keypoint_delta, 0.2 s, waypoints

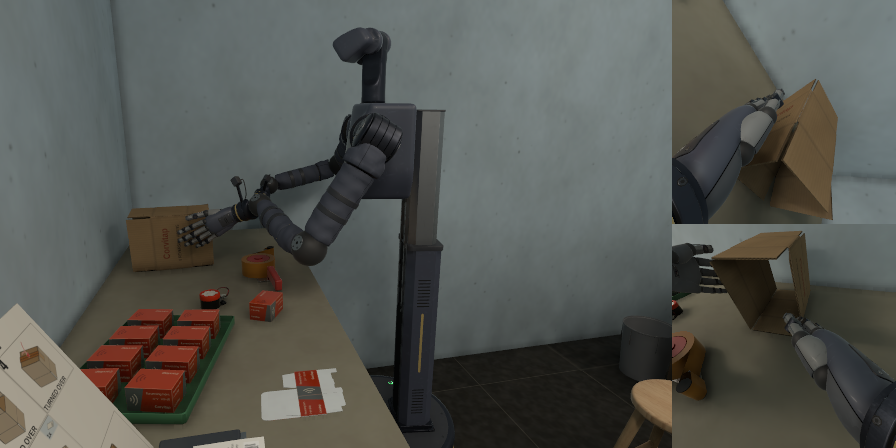R -327 439 1634, 20 77 -61, -96 2 -29, 30, tips 55 104 74, 27 144 97, 5 153 102, -18 145 98, -40 123 85. L -442 345 1424, -73 12 68, 57 -43 70, 29, tips 55 -104 74, 27 -141 100, 4 -154 102, -18 -145 98, -40 -123 85. Base. Camera 1320, 0 25 97, 100 -1 0

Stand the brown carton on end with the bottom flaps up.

R487515533473437429478437449t501500500i500499500m500500500r500501500l500500499 L491507504500497502496503495t500500501i500497497m500500500r500500500l500500500 B500500499
